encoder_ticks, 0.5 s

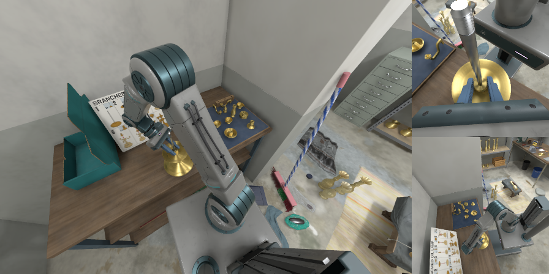R joints -22 28 5 112 -14 80 -10, 373 104 128, -47 -47 -75, -71 71 0, 28. Torso joints 494. Base. Head -25 52. Camera -8 119 678, 56 -26 -79, -42 -91 0
1794,2372,2107,3322,1890,2963,1937,28,494,0,0,2048,1765,2639

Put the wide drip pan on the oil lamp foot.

1793,2453,2103,3336,1883,2867,1962,0,494,0,0,2048,1765,2639
